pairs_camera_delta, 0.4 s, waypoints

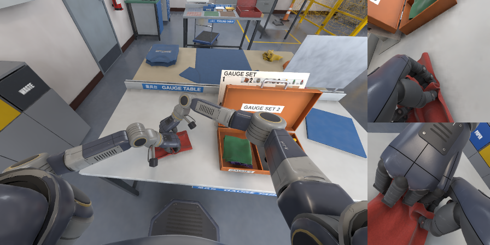R -77 80 686, 0 62 79, -92 30 -24, 13, tips 16 29 124, 24 56 125, 6 59 125, -10 40 66, -21 40 59. L -54 139 639, -2 55 83, -94 27 -20, 5, tips 14 -37 125, 23 -59 126, 6 -55 126, -10 -40 66, -22 -39 60. Base. Head 5 52. Camera 606, 0 -61 -79

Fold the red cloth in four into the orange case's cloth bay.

R: position x=+0 y=+3 z=+4 rotation rx=-0.1 ry=+0.0 rz=-0.1 grip=-13 thumb thumb_x=-2 thumb_y=+7 thumb_z=+0 index index_x=+0 index_y=-7 index_z=+0 middle middle_x=+0 middle_y=-6 middle_z=+0 ring ring_x=+0 ring_y=+0 ring_z=+0 little little_x=+0 little_y=+0 little_z=+0 | L: position x=-2 y=+4 z=+3 rotation rx=-0.4 ry=-0.4 rz=+0.5 grip=-5 thumb thumb_x=+1 thumb_y=-8 thumb_z=-1 index index_x=+0 index_y=+5 index_z=-1 middle middle_x=+0 middle_y=+5 middle_z=-1 ring ring_x=+0 ring_y=+0 ring_z=-1 little little_x=+1 little_y=+0 little_z=-1 | base forward=+0 left=+0 turn_left=+0.0
